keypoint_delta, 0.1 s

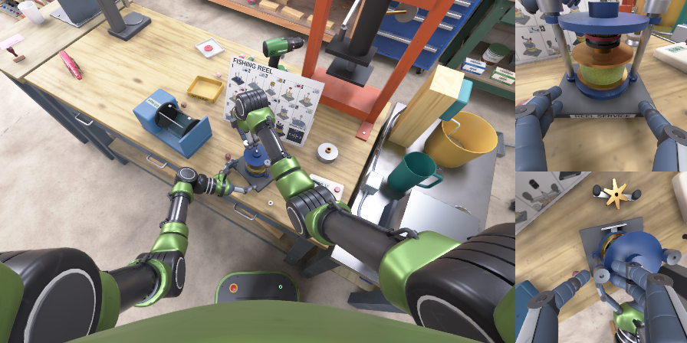R -39 760 524, 8 99 -11, 58 -14 -80, 30, tips 0 -24 146, 12 23 146, -12 23 146. L -53 868 436, 67 45 59, 63 7 -78, 109, tips 0 63 146, 12 -63 147, -12 -63 147. Base. Camera 1802, 0 89 46, 100 0 0

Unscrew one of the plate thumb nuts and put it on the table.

R500501501504499493494501507t500505500i500496500m500495500 L501509498500506494496503502t500500500i500500500m500500500 B500500500
